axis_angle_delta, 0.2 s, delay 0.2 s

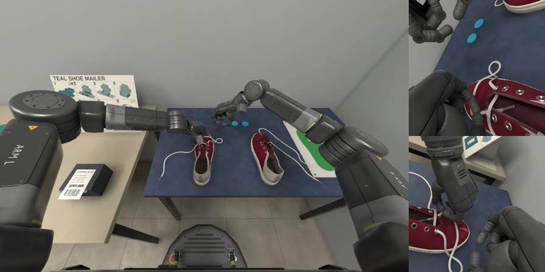R 559 -79 151, -8 4 -100, 47 88 0, 3, tips 17 34 107, 18 60 108, 6 43 74, -10 40 67, -21 39 60. L 531 28 69, 4 4 -100, -74 67 0, 0, tips 18 -38 107, 19 -51 108, 6 -45 65, -10 -42 58, -22 -41 52. Base. Head 0 46. Camera 101 0 602, 65 0 -76, 0 -100 0

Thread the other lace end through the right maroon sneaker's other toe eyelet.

right position: 0.0 0.0 0.0; gripper: 0.3; thumb: 0.0 0.0 0.0; index: 0.0 -0.1 0.0; middle: 0.0 0.1 0.0; ring: 0.0 0.0 0.0; little: 0.0 0.0 0.0
left position: -0.1 -0.2 -0.2; rotation: 0.17 0.08 0.98 0.9; gripper: 0.5; thumb: 0.0 0.6 0.0; index: -0.1 -1.1 0.0; middle: 0.0 0.1 0.8; ring: 0.0 0.3 0.6; little: 0.0 0.2 0.4
base: 0.0 0.0 0.0
